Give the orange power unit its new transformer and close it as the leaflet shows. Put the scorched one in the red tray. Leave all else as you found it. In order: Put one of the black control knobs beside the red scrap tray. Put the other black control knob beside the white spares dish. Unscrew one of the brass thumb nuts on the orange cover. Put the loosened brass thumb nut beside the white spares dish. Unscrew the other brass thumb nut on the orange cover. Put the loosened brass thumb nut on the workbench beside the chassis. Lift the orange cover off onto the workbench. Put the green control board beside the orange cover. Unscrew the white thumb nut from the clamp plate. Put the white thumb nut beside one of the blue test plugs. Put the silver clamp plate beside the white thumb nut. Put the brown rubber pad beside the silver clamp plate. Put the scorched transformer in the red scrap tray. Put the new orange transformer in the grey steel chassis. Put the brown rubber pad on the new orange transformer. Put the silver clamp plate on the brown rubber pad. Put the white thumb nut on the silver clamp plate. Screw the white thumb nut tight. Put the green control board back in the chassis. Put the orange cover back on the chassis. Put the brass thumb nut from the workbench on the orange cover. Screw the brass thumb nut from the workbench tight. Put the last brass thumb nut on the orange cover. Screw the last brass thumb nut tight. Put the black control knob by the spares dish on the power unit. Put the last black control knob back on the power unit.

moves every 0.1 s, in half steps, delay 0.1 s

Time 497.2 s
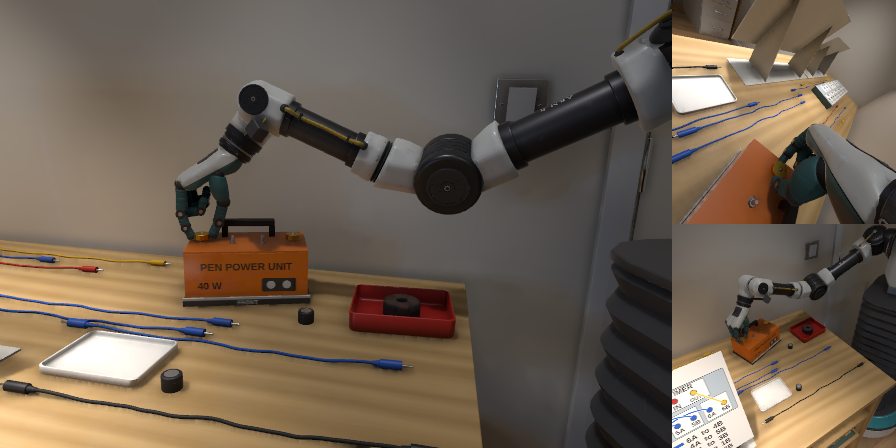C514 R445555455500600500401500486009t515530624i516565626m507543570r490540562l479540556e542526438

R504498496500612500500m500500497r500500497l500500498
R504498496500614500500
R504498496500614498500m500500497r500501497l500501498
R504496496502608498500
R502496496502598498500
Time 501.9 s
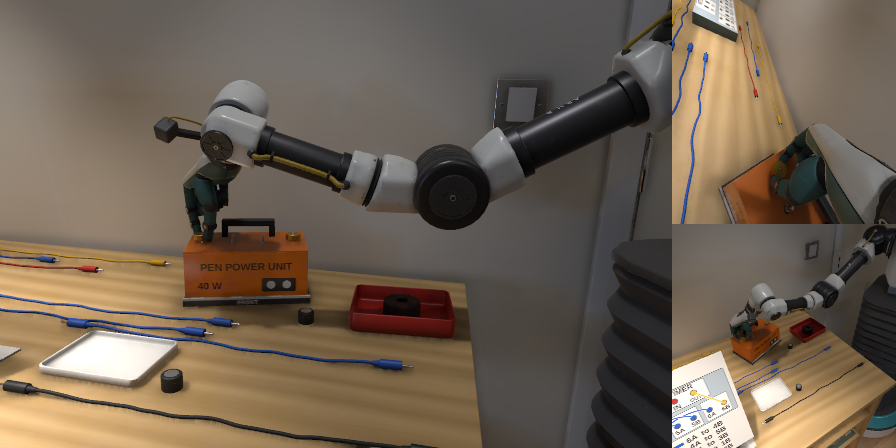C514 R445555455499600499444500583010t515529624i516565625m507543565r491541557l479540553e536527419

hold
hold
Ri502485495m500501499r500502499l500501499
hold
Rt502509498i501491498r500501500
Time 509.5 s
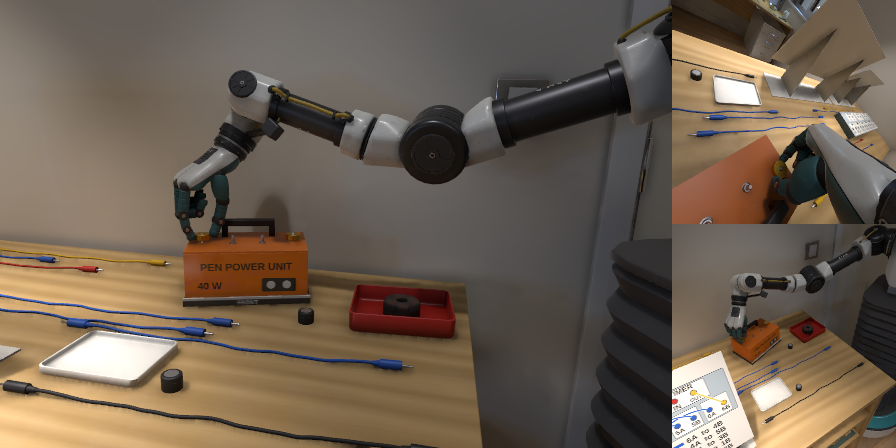C514 R445555455500600500415500448010t515530625i515567626m507543574r490540565l479539559e537517439

R504496498500594500500m500500497r500500497l501501497
R504496498500602500500m500500497r500500497
R504496498500608500500t501514496i502481494m500500497r500500497l500500498
R504496498500612500500m500500497r500500497l500500498
R504498496502612500500
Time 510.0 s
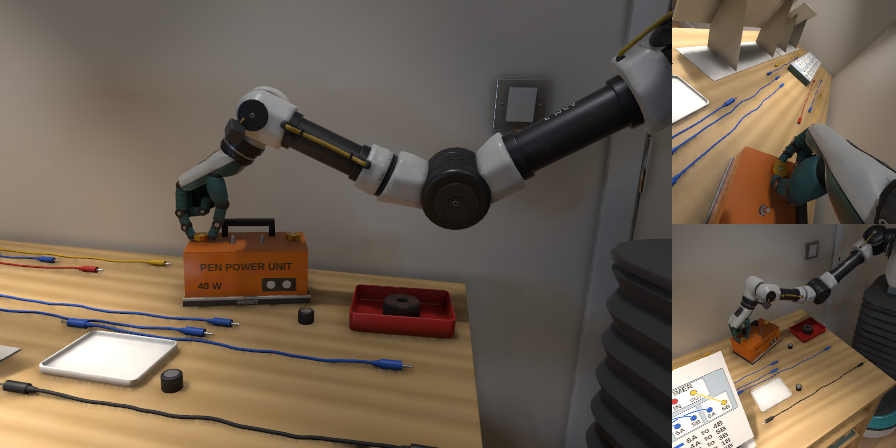C514 R445555455500600499402500521009t516530624i516566626m507544569r490540561l479540555e543531432

R502496498502610498500m500500497r500501497l500501498
R502496498502604498500
R504496498502596498500m500500497l500501498
R504496496502566500500m500501498r499501499
hold
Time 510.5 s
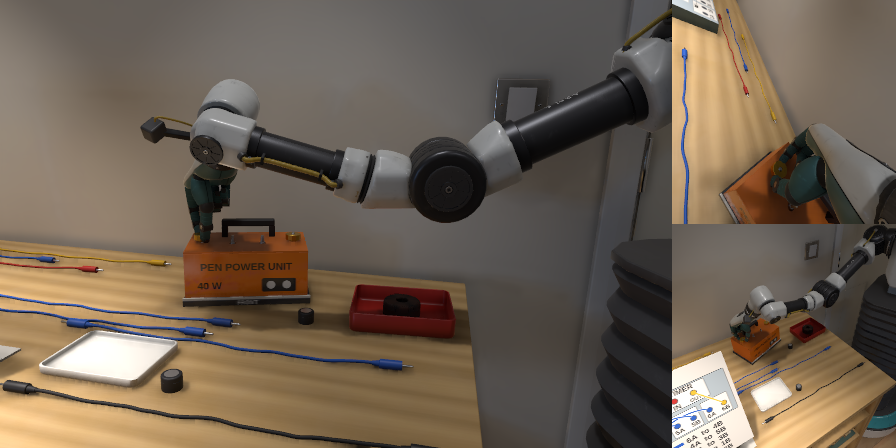C514 R445555455500600499455500589010t516529624i515565626m507544565r491541557l479541552e534523417

hold
Rm500501499r500502499l500501500
R504496498500500500500
Rt500509497i501489497r500501500
R504496498500498500500t500502500i500498500m500499501r500499500l500499500
R504496498500484500500t500498500i500502500
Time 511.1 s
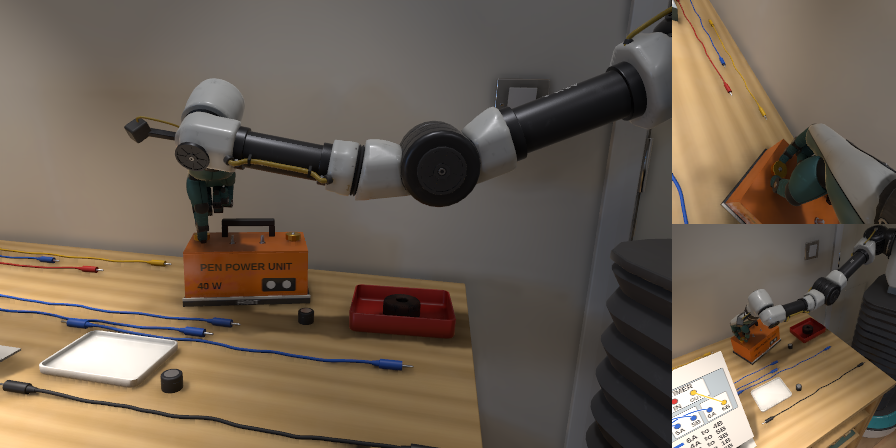C514 R445555454500600500468500595011t516529624i515565626m507545562r490543556l478542551e532520415

R504496498500452500500t500496500i500504500r500499500
R504498498500422500500
R502496498500402500500
R502494498500392500500m500499503r500500503l501499502
R502494500500388502500m500500506r500499504l501499505
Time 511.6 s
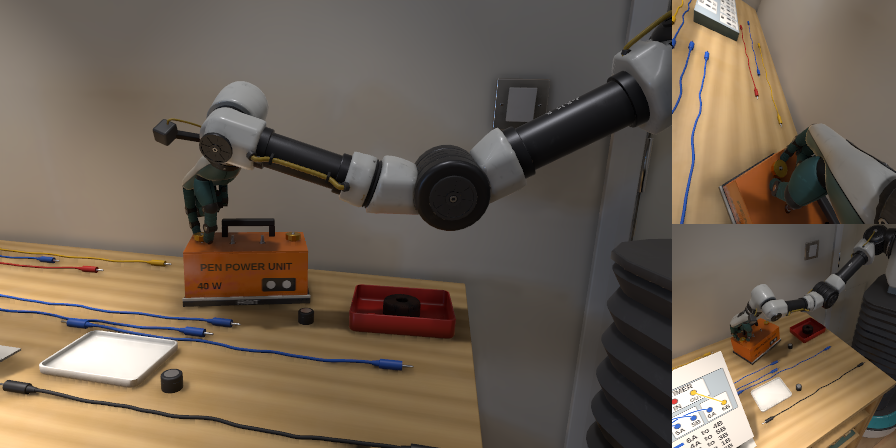C514 R445556454500600500431500572017t516525624i515569626m507544564r490541556l478541551e538529421

R502494500498388502500t499500500i500499499m499499507r500499507l501499505
R502494498498390502500m499500503
R502492498498394502500m500500502r500500504l500500502
R502492498498408502500m500500502l500500502
R504492500498420502500
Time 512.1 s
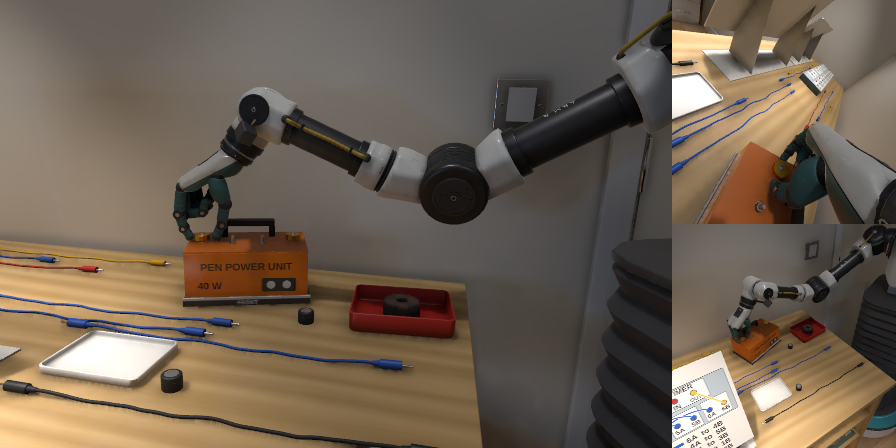C514 R445556454500600501401500488016t515525624i515569625m506543570r490540564l479540557e542528436

R504494500500430500500m500500502r500500501
R504494500500454500500m500500502l500500501
hold
hold
Rm500501501
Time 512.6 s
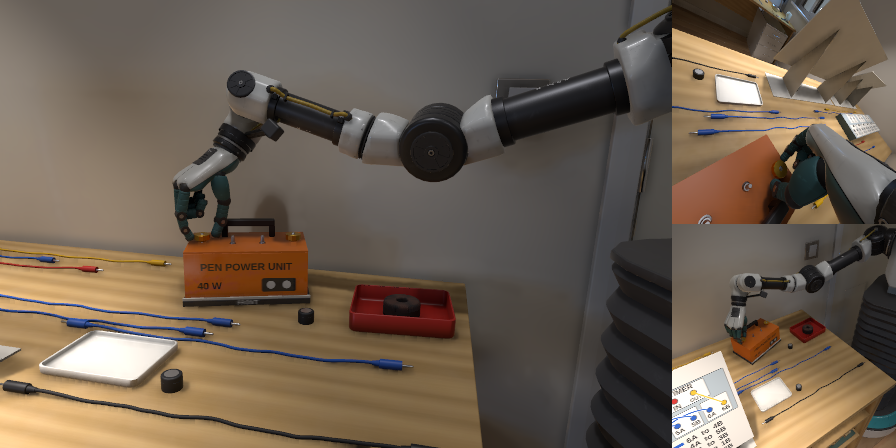C514 R445555455500600500418500443016t515525624i515569625m506543573r490540565l478539559e536515439

hold
Rt500505500i501490500r500500501
R504496498500502500500
R504496498500504500500t500505500i500501500
R506496498500506500500t500501500i500495499
R506496498500520500500t500507498i501489497m500500499r500500498
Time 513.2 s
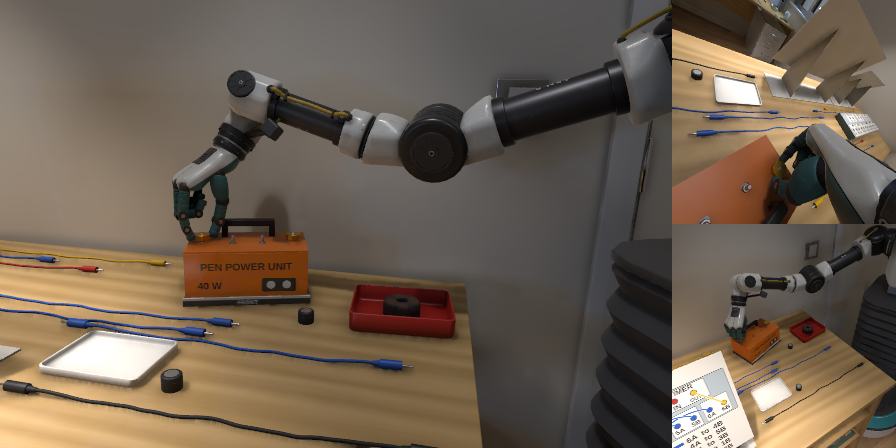C514 R445555455500600500417500445012t515529625i515567626m506544574r490540566l478539559e536515439

R504498498500548500500t501512496i502482495m500500497r500500497l501500497
R504498498500574500500t502515495i503480494m500500497
R506498498500594500500m500500497r500500497
R504496496500604500500i503482494m500500497r500500497l501500498
R504498496500610500500m500500497r500500497l500500498
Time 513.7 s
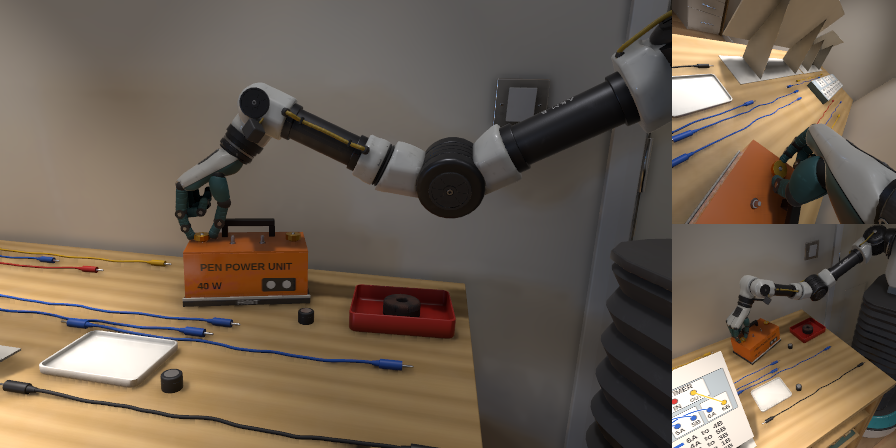C514 R445555455500600500400500494009t515530624i515565626m507544570r490540562l479540556e542527437

R504498496500610500500m500500497r500500497l500500498
R504498496502612500500m500500497r500500497l500500498
R502498496502610498500
R502498496502604498500t501514496m500500497r500501498l500501498
R504496496500594498500
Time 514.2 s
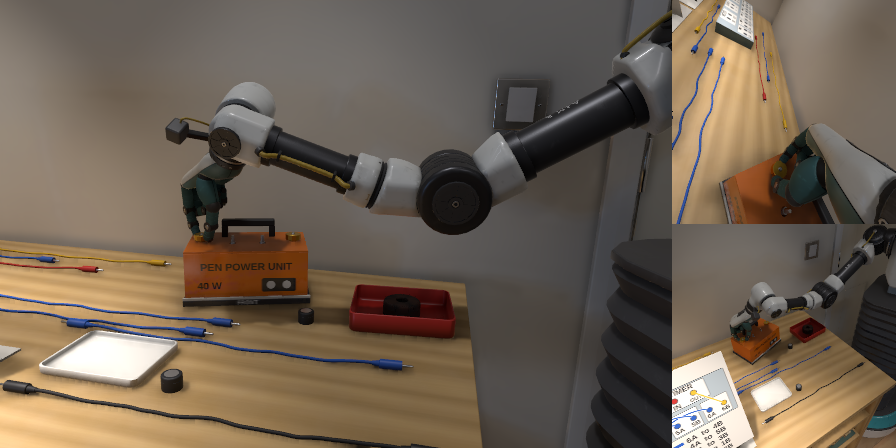C514 R445555455499600499434500575010t515530624i515565625m507544566r491540558l479540553e539530422

R504496496502564500500
R504496496502530500500t502515496m500501498r499501499l500501499
hold
hold
R504496496500498498500t502512497i502486496r500501499
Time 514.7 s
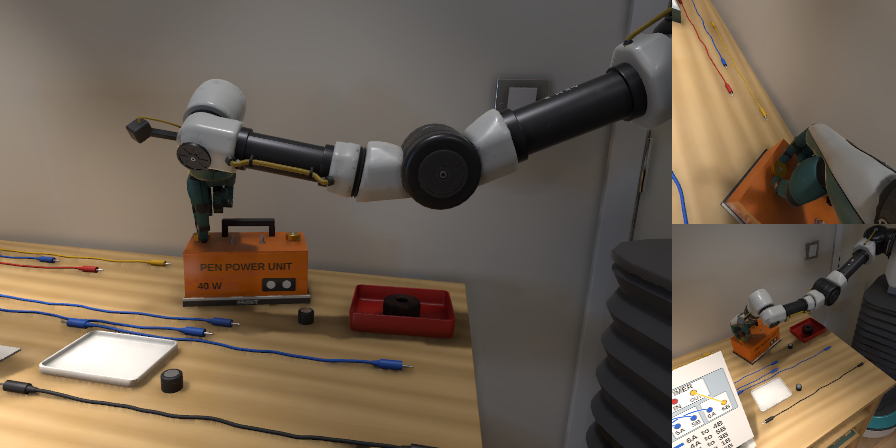C514 R445555454499600500466499594010t515529624i515564625m507545563r490542557l478541551e532520415

R504496496500490498500t501505499i501495499r500501500
R504496496500460500500t500499500i500501500r500499500
R502498498500428500500t500497500i500502500
R502498498500404500500t499497500i500501500
R502496500500394500500
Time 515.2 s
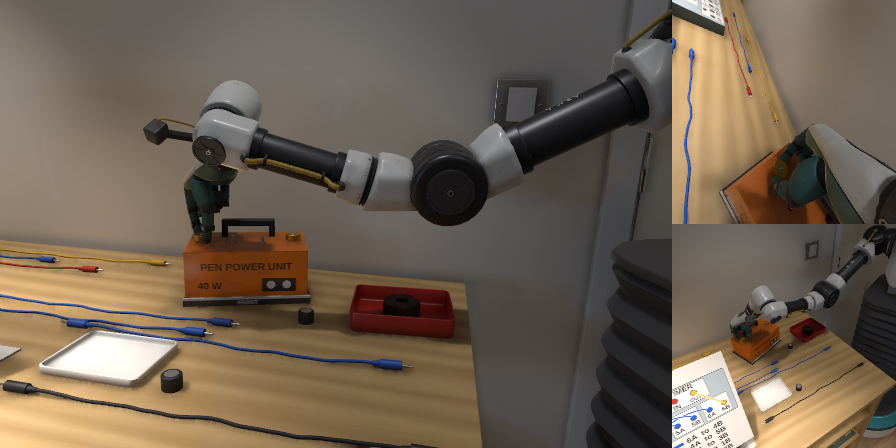C514 R445556454500600500438500579014t515527624i515568626m507545563r490541557l478541551e536526418

R504494500500390502500r500501500
R504494500500388502500i500500499
R504494498498390500500
R502494498498394500500
R502492500498408502500
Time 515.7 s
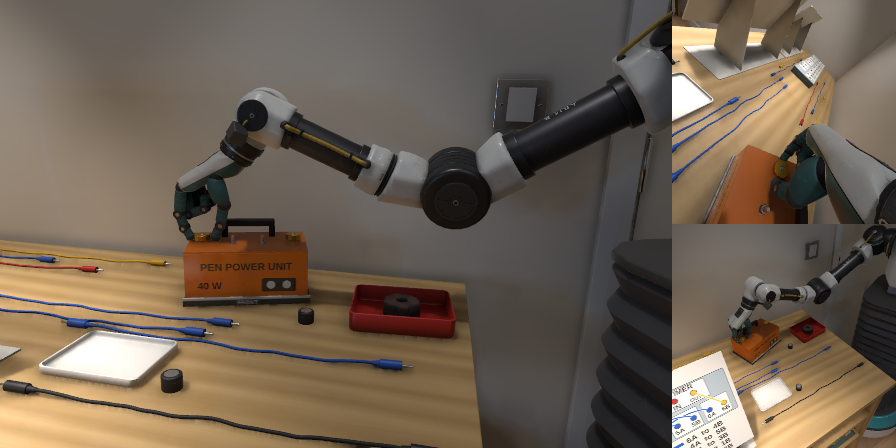C514 R445556454501600501400501499015t515526624i515568625m507545563r490542557l478541551e543531434

R504492500498422502500
R504492502498430500500m500499505r500500503l500499503
R504494500500446500500t500499500m500498507r500499504
Rm500499507r500499503
Rm500500502r500500502l500500502
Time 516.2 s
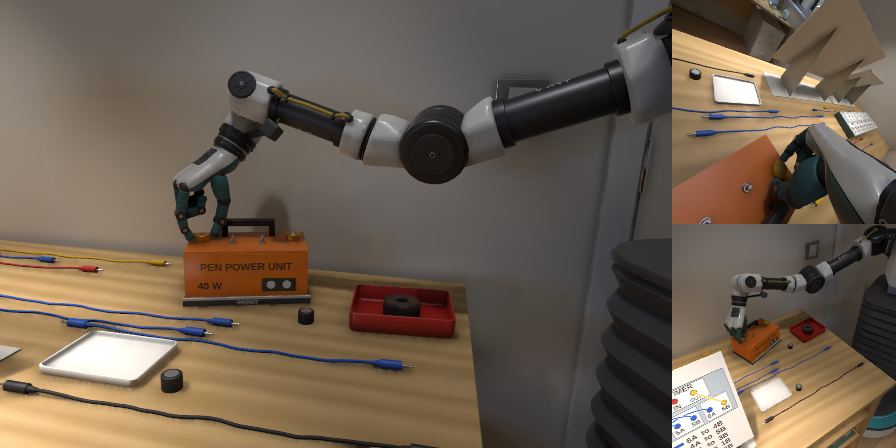C514 R445555455500600500417500444015t515526624i515568625m507543568r490541560l478540554e536515439

Rm500500502r500500502
R504494498500500500500
R504496498r500500502l501500501
Rr500499501
hold
Ri500501500m499500503r500500503l500499503
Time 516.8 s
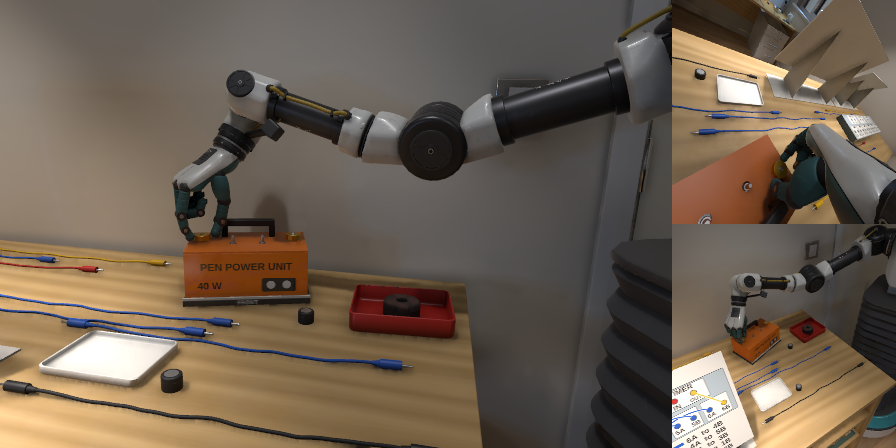C514 R445555455500600500418500443015t515526624i515568625m507543571r490540563l479540556e536514439

R504496498500502500500t500509500i500490500r500500503l500499504
R504496498500504500500t500504500i500497500l500499502
R504496498500506500500t501508498i501492498m500501498r500500498l501500499
R504496498500506500500t501508497i502491497m500500497r500500497l501500497
R504496498500524500500m500500497r500500497
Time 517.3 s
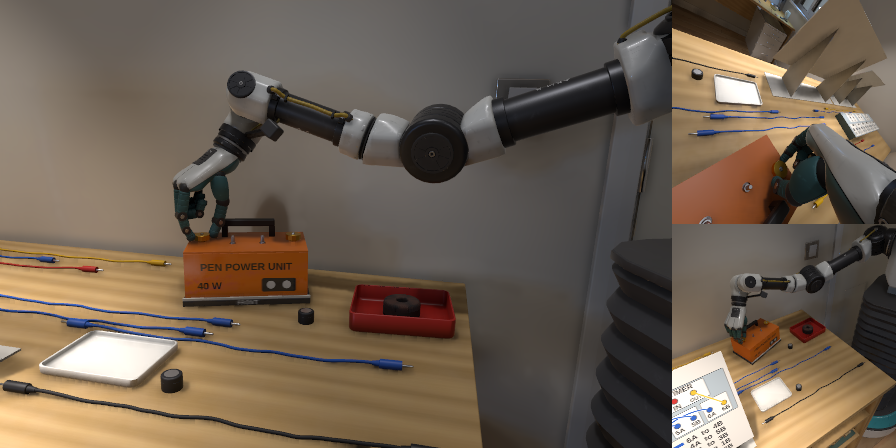C514 R445555455500600500416500445010t515529624i515566625m506544572r490540564l479539558e536515439

R504496498500552500500t501510497i501489497m500500497r500500497l500500498
R504496498500578502500t501511497m500500497r500500497l500500498
R504496498500594502500i501489497m500500497r500500497l501501498
R504496498500602500500t502513497i502486496m500500497r500500497l501501498
R504496498500608500500t502514497i502485496m500500497l500501498
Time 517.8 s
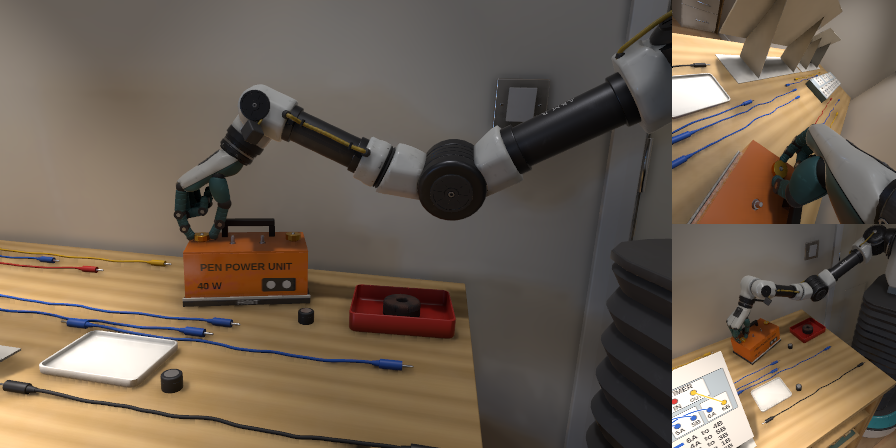C514 R445556455500600500400500496010t515530623i515566625m506543567r490540560l479540554e543528437

R502496498500610500500m500500497r500501498l500500498
R502496498500612500500l500500498
R502496498500610500500m500501498r499501498l500501498
R502496498502602500500
R502496498502592498500
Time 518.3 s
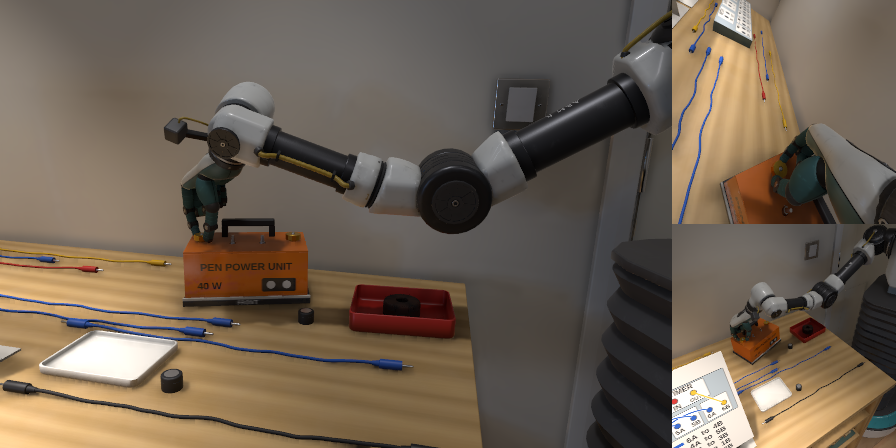C514 R445555454499600499436500577010t515530624i515565625m506544563r490541557l479541551e539530422

R504496498502562498500m500501499r500502499
R504496498502528500500
R504496498
hold
hold
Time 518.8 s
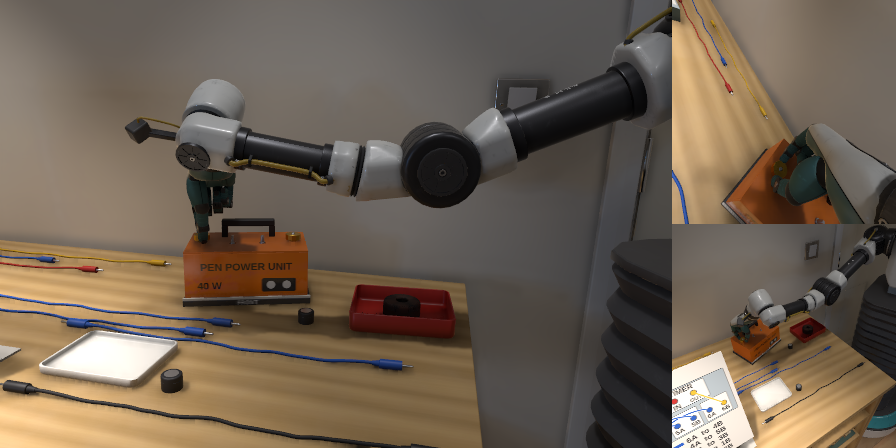C514 R445555454500600500467500594010t515530624i515565625m506545562r490543556l478542551e532520415

R504496498500498500500t500508498i501492498
R504496498500490500500t500501500i500499500
R504496498500462500500t500498500i500502500
R502498498500428500500t500497500i500502500
R502496500500404500500
R502494500500392500500
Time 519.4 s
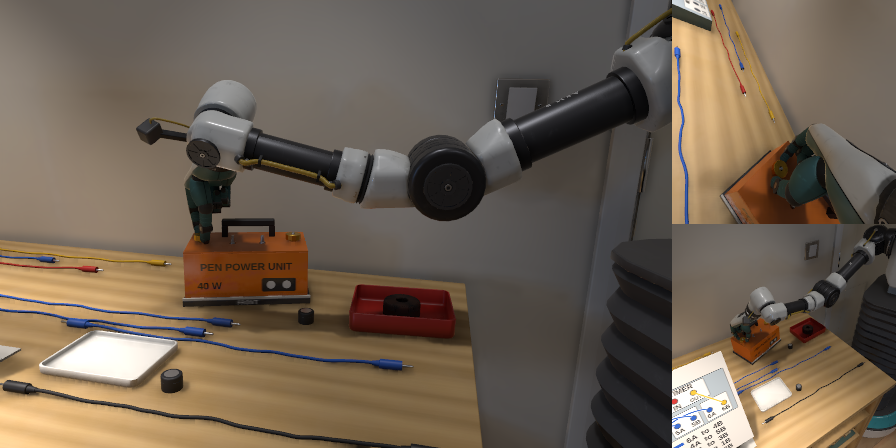C514 R445556454500600500445500584014t515528624i515568625m506545562r490543556l478542551e536526418

R504494498500388502500t500498500m500500501
R504494498500388502500m500499505r500499502l500499501
R502494498498390502500m500499506r500497503l501497503
R502494500498392500500i500499500m500499505r500497503
R502494500498406500500m500500502r500499503
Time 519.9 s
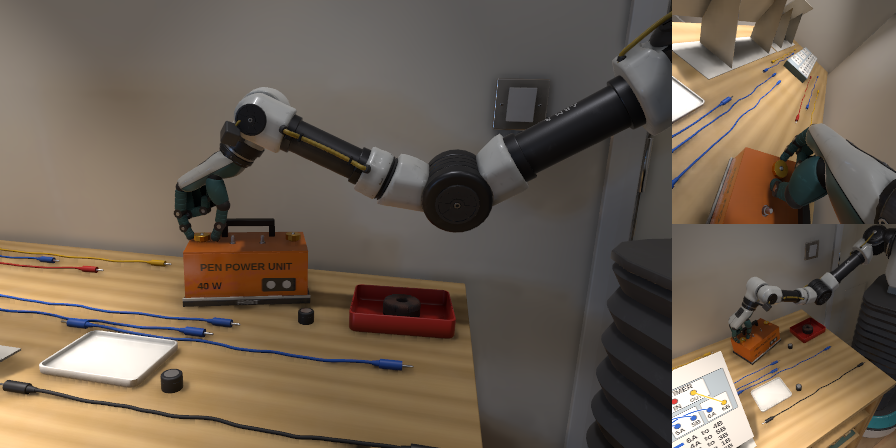C514 R445556454500600501400500507016t515525624i515569625m506544567r490541558l478540552e543531434

R504492500498420502500m500499503r500500502l500501504
R504494500498428502500m500500502r500501504l500501504
R504494500500448502500m500499503l500500503
R504494498500474500500m500500502r500501503l500500502
Rm500500502r500500502
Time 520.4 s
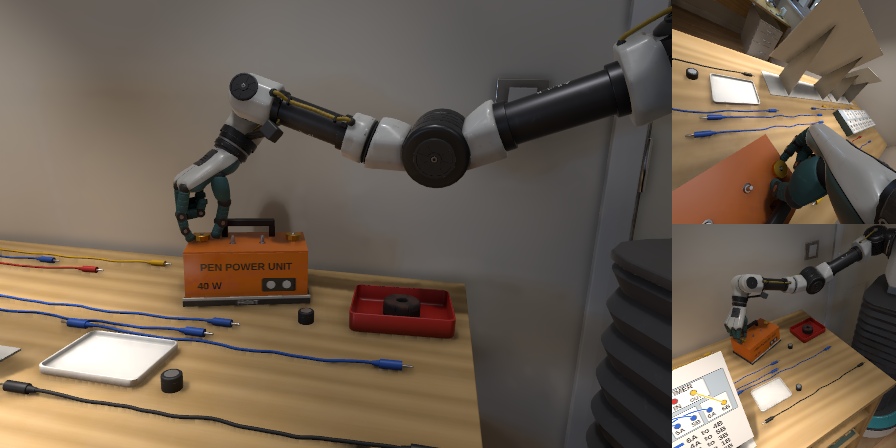C514 R445556455500600500417500445015t515525624i515568626m506543571r490541563l479539557e536515439

hold
Rm500501501
Rt499505500i500494500m500501502r500500502l501500501
R504494498500502500500
R504494498500504500500t500505500i500499500l500500501
R504496498500506500500t500501500i500496499
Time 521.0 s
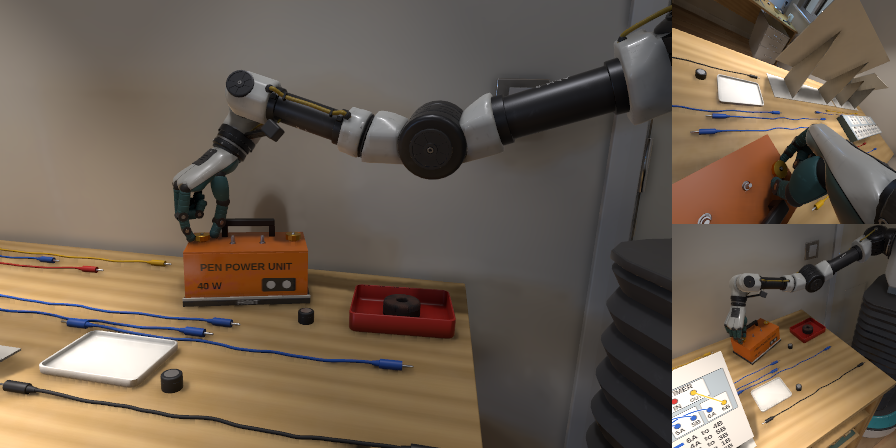C514 R445555455500600500418500442012t515528625i515567626m507544574r490541566l479539559e536514439

R504496498500514502500t501507498i502490497m500500499r500500499l500500499
R504496498500540502500t501512496i502483495m500500497r500500497l500500497
R506496498500566500500t502516495i503481494l501500497
R506496498500588500500m500500497r500500497
R504496498500600500500i503482495m500500497r500500497l501501498
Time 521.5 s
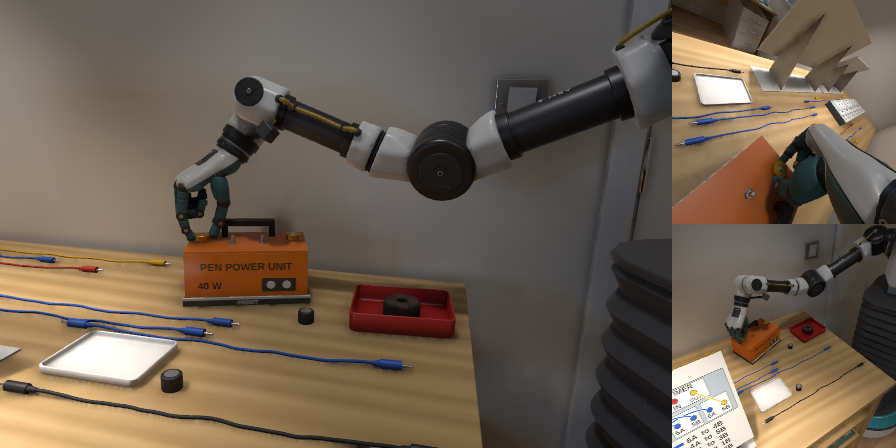C514 R445556455500600500407500464010t514530624i515565625m507544572r490541564l479539557e540523439

R504496496500608500500t502514496m500500497l501500498
R504496496500610500500m500500497r500500497l500500498
R504496498500612500500m500500497l500500498
R502496498500612498500m500500497r500500497l500500498
R502496496502606498500
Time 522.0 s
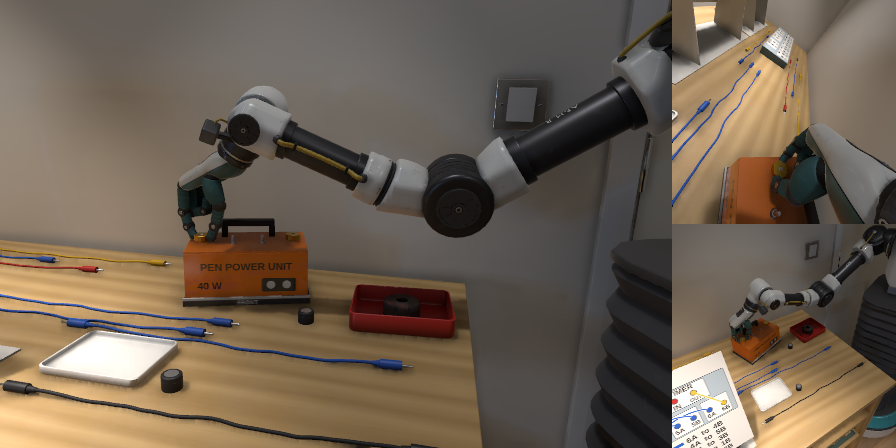C514 R445556454499600499413500549010t515530624i516565626m507544567r490540560l479540554e542532427

R502496496502600498500m500500497r499501498l500501498
R504496496502578498500
R504496496502546498500
Rt503515496m500501499r500501499l500501499
hold
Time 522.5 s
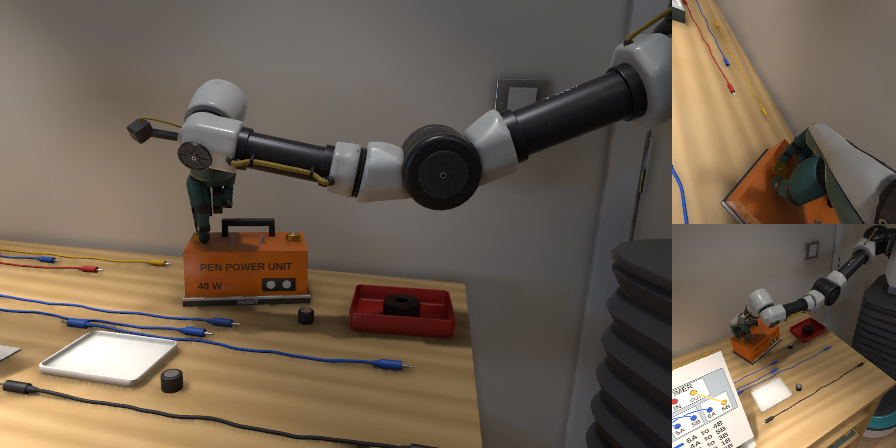C514 R445556454500600500466500594010t514529624i516564626m507544563r490541557l479541551e532520415

hold
R504496496500498500500t501509498i501491498
R504496496500490500500t499501500i500499500
R504496496498464500500t499498500i500502500
R502496498498434500500t500496500i500503500
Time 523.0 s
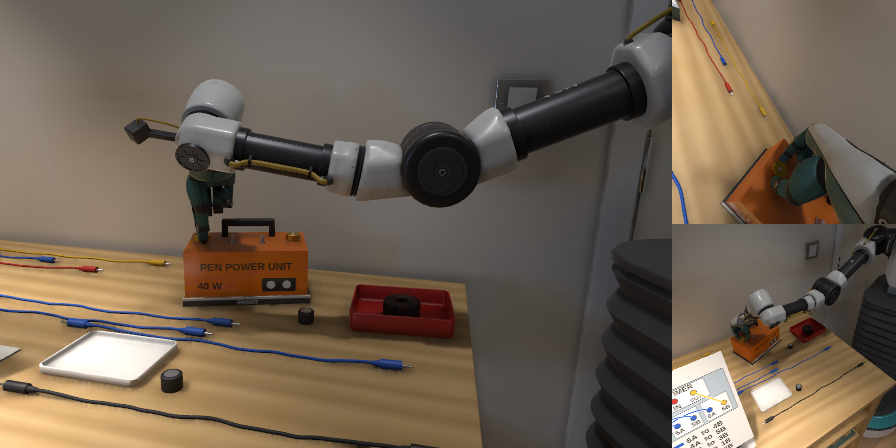C514 R445555454500600500466500594011t515529624i515566626m507545562r490542556l478542551e532520415

R502496500500410500500
R504496500500398502500
R504496500500394502500m500499503r500499502l500499501
R504494500500394500500i500500499
R502494500500396500500l500500501
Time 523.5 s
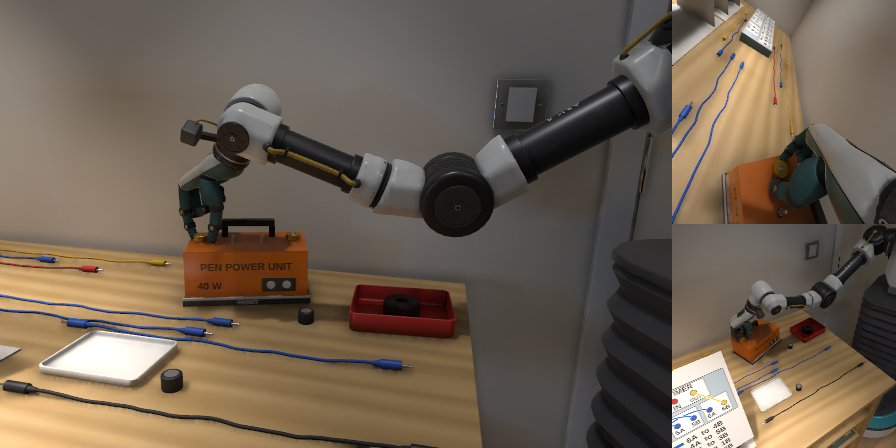C514 R445556454500600500413500549016t515525624i515569626m507545563r490542557l478541551e541532426

R502494498500396502500r500500501l501500502
R502494500498398502500m500500501r500500501
R504494502498402502500m500499504r500500503l500500503
R504492500498434500500m500500506r500500504l500500503
R504492498498470500500m499500506r500500504l500500503
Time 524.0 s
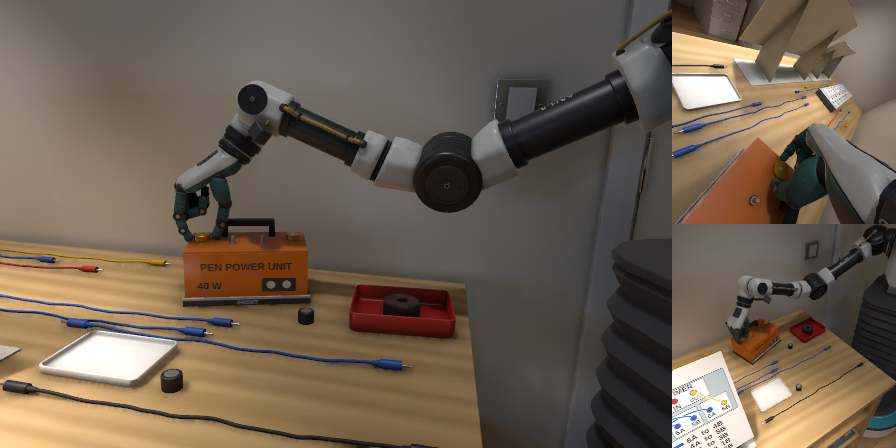C514 R445556455500600501406500466016t515525624i515569625m507544567r490541560l478541554e540524438

Rm499500504r500500503
Rr500500502l500500502
Rm500500502r500500502
Rt500505500i500490500r500499502l501498503
R504498498500504500500i500489500
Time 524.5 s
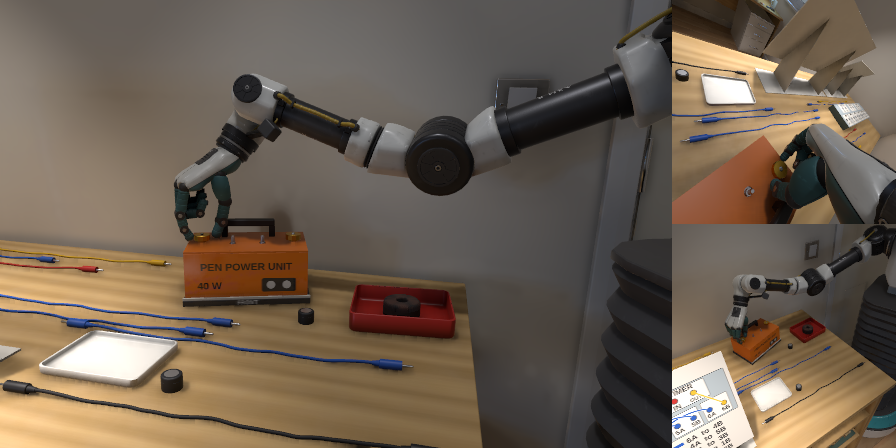C514 R445555455500600500411500454016t515525624i515569625m506543574r490541565l478540558e539520439

R504496498500506500500t500505500i500498500
R504498500500506500500t500502499i500495498
R504498500500522500500t501508498i501489497m500500499r500501498l500501498
R504498500500552500500t502513496i503483495m500500497r500500497l500500497
R504498500502584500500t502515495i503481494r500500497l501500497
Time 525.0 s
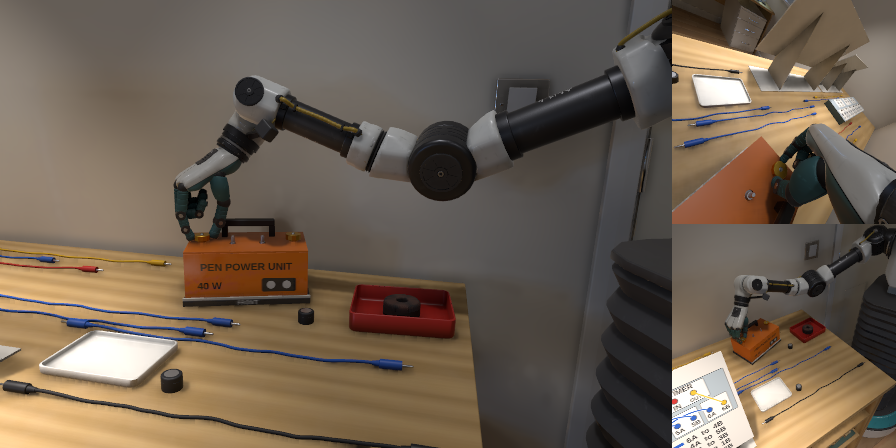C514 R445555454500600500407500464010t515529624i515565626m506544574r490540565l479539559e539521439

R504498498500602500500t502515496m500500497r500500497l501500497
R504498498500612500500m500500497r500500497
R504498498500616500500m500500497r500500497l500500498
R504498498502618498500m500500497r500500497l500500498
R504498498502616498500
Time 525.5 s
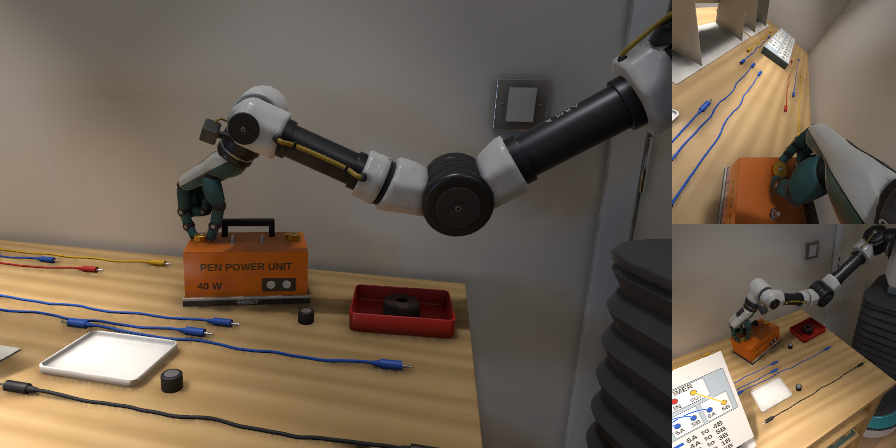C514 R445555454499600499413500549010t515530624i515565626m506544569r490540560l479539555e542532429

R504498496502604498500m500500497r500501497l500501498
R504498496502568500500
Rm500500497l500501498
Rm500500497r499501499
hold
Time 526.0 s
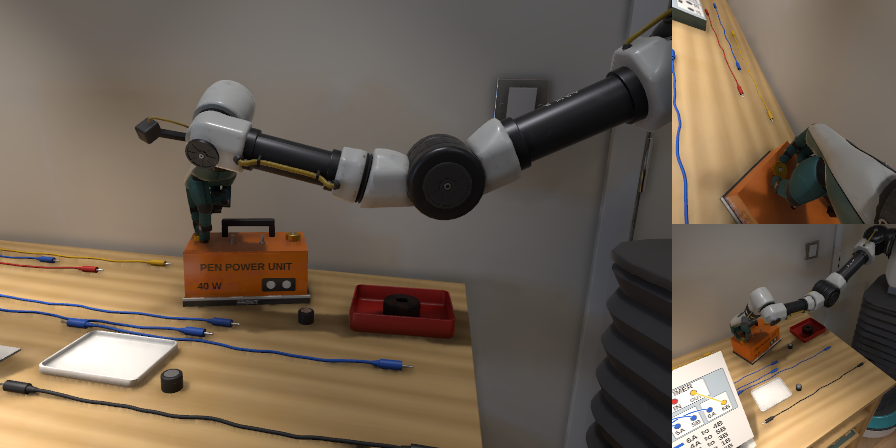C514 R445555454499600500455500589010t515529624i515565626m506544565r490541557l479541552e534524417

Ri503483495m500501499l500501499
Rt500507498i501492498
R504498498500496498500t500499500i499500500m500500501r501500500l500500501
R504498498500472498500t500497500i499502500l500499501
R504498498500436500500t500496500i500503500
R504498498500406500500
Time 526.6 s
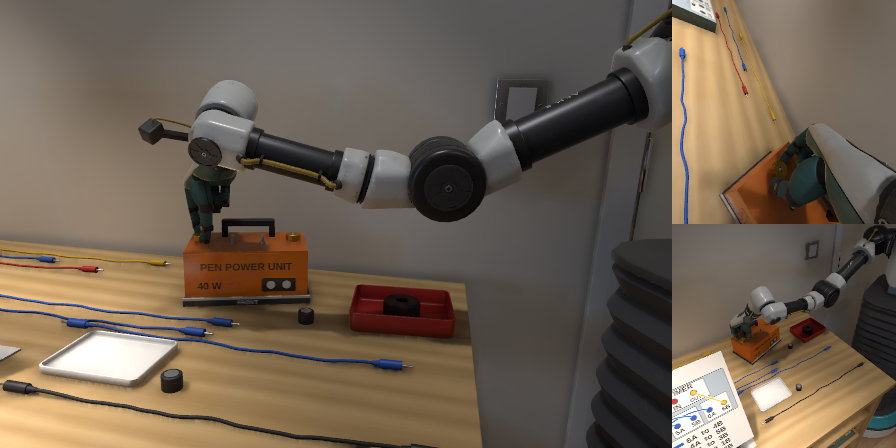C514 R445556454500600500445500584013t515527624i515567626m506544564r491541557l478541552e535525417

R502496498500388500500t500499500
R502496498500382500500
R502496498500382502500
R502496498498388502500
R502494498498394500500
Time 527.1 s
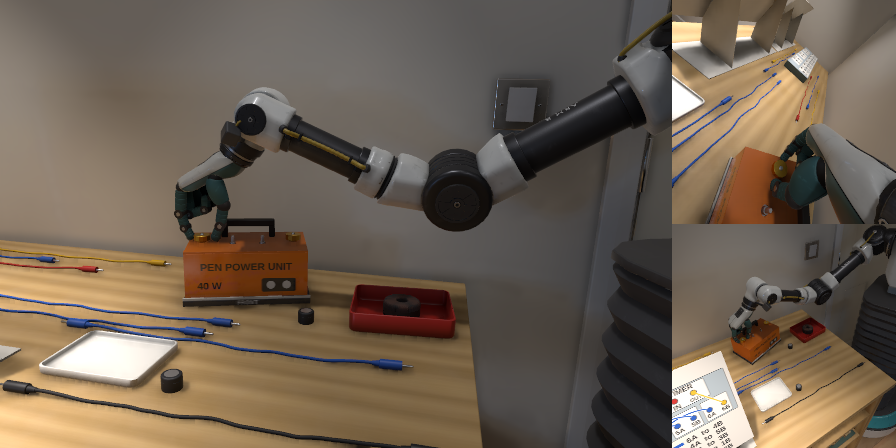C514 R445556454500600501400500507016t515525624i515569626m506544564r491541557l478540552e543531432

R504492500498406500500
R504492498498438502500
Rm500500501r500499501
hold
hold
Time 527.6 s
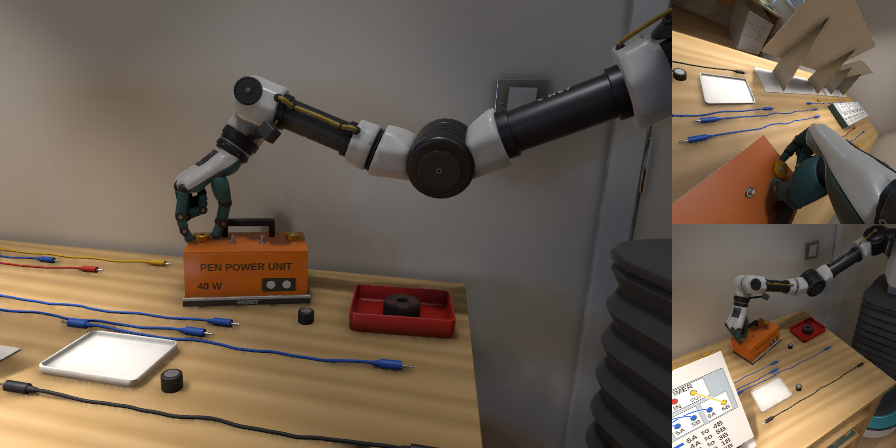C514 R445556454500600500411500455016t515526624i515569626m506544564r491541557l478540552e539520439

Rm500499505r499499502l501499504
R502496500t500510500i500493499m500499510r499500509l501499508
R502496500500502500500
R502496500500504500500t500504500i500498500
R502496498500506500500t500503499i501494499m500501501r500500501
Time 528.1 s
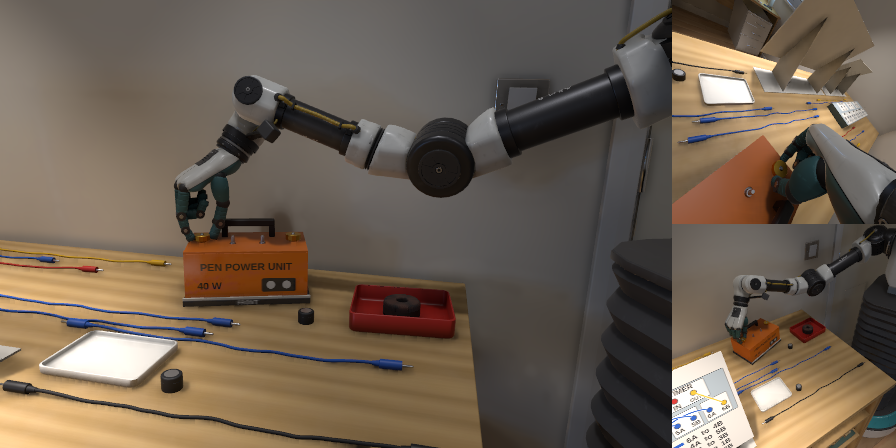C514 R445556455500600500410500456010t515530625i515567626m507543574r490540566l479539559e539520439

R502496498500524500500t501510496i502487496m500500498r500500497l500500498
R502496498500552500500t502517494i503481494m500500497
R504496498500580500500t502518494i503481494m500500497r500500497l501500497
R504496498500596500500t502518494m500500497r500500497l501501497
R504496498502602500500m500500497
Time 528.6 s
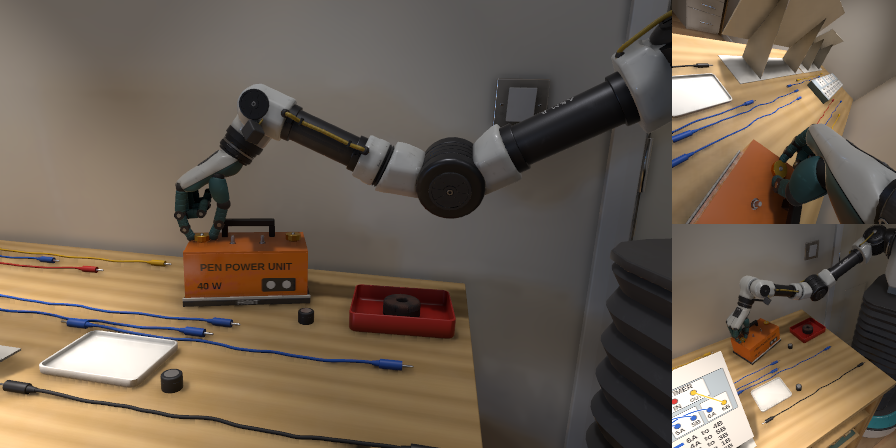C514 R445556455500600499400500493009t514530624i516565625m507543571r490540563l479539557e542527437

R502496498502604500500m500500497r500500497l500500498
R502496498502584500500t504517494m500500497r500500497l500500498
R502494498502548500500
Rm500500497r500501497l500501498
Rt507518494m500500497l500501498
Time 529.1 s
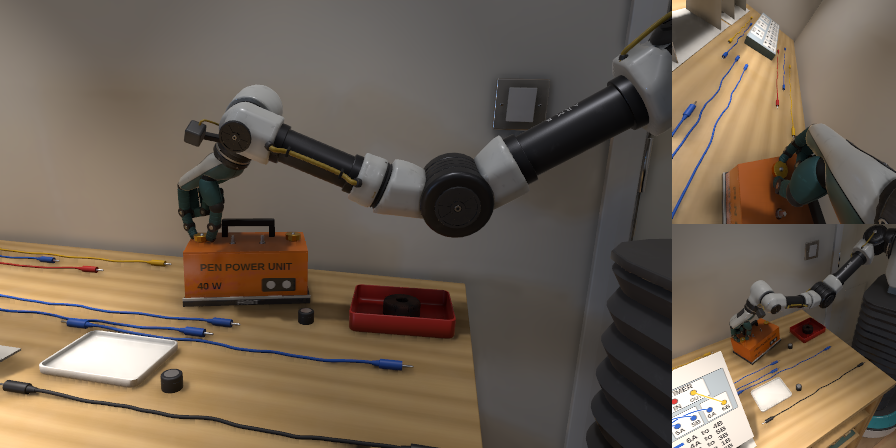C514 R445556454500600500416500554009t512530624i516565625m507543567r490540559l479540554e541532425

R504494500500500500500
R504494500500506500500t507521494i502481494m500501498r500501499l500501498
R504496498500538500500t507522493i502480493
R504496498500568500500m500501499r500502499
R502494498500560500500t506523492i502479492
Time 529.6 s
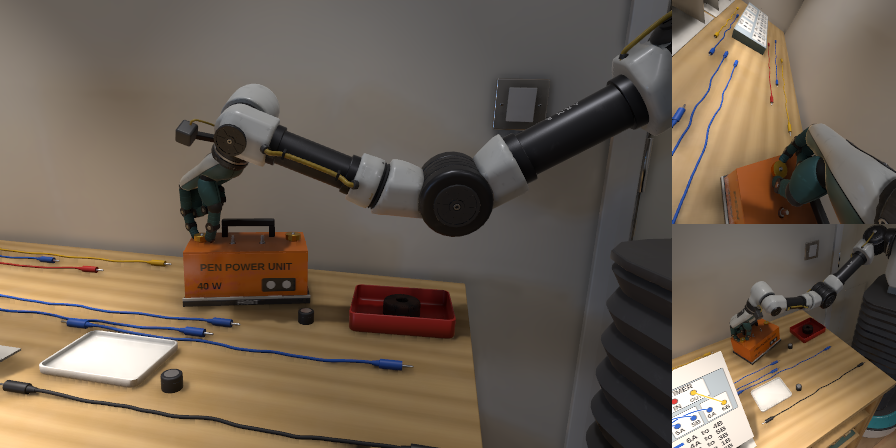C514 R445556454500600500425500566009t514530624i516565625m507544563r490542556l478542551e540531424

Rt507523492
hold
hold
R504496498500534500500
R504496498500566500500
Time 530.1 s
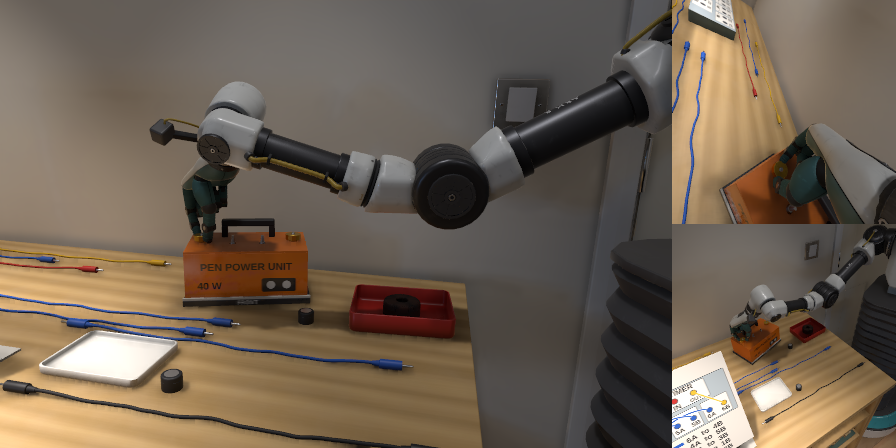C514 R445556454500600500440500580009t513530624i515564625m507545563r490543556l478542550e537528419

R504494498502566500500
R504494498502536500500t510523492i503480493
hold
hold
hold
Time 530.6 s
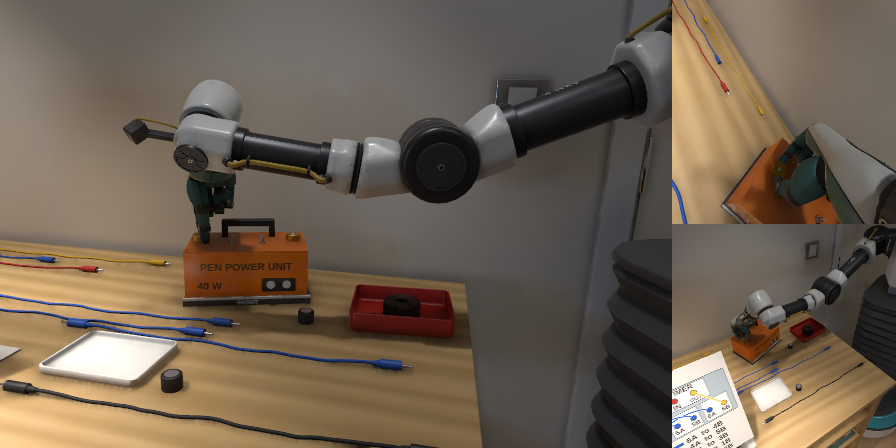C514 R445556455500600500470500596009t512530624i515564625m507545563r490543556l478542550e531519415

R502496496500498500500t507516495i502486496
R500496496500490500500t502505499i500496499
R500496496500464500500t500499500i500501500
R502496498500436500500t500497500i500503500
R504496498500414500500t501497500
